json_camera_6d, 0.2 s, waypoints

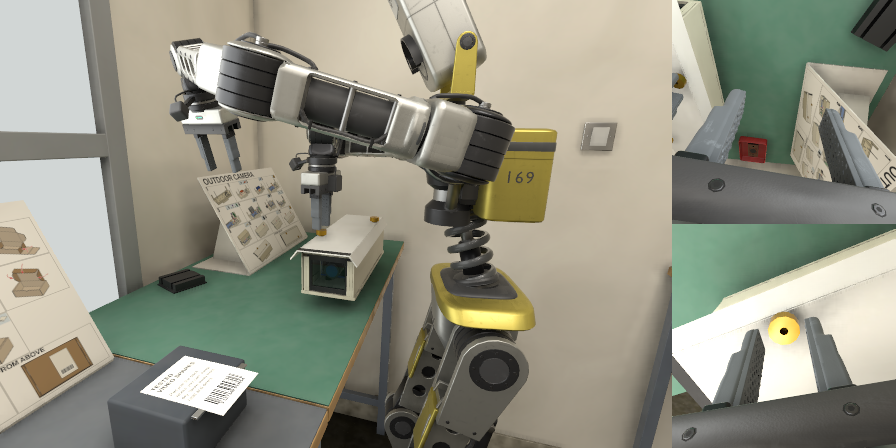R -34 -4 831, -2 97 23, 43 -20 88, 34. L -240 -125 750, 12 86 49, -89 -12 43, 60. Base. Camera 368, 2 -97 -23
{"right": {"position": [-0.034, -0.004, 0.831], "rotation": [-0.900, -0.116, 0.420, 0.435, -0.197, 0.879], "gripper": 0.034}, "left": {"position": [-0.240, -0.125, 0.750], "rotation": [-0.429, 0.490, -0.759, -0.895, -0.115, 0.432], "gripper": 0.060}, "base": [0.000, 0.000, 0.000]}

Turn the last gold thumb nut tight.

{"right": {"position": [-0.034, -0.033, 0.824], "rotation": [-0.900, -0.116, 0.421, 0.436, -0.197, 0.878], "gripper": 0.034}, "left": {"position": [-0.240, -0.125, 0.749], "rotation": [-0.432, 0.490, -0.757, -0.893, -0.119, 0.433], "gripper": 0.060}, "base": [-0.001, 0.000, 0.000]}
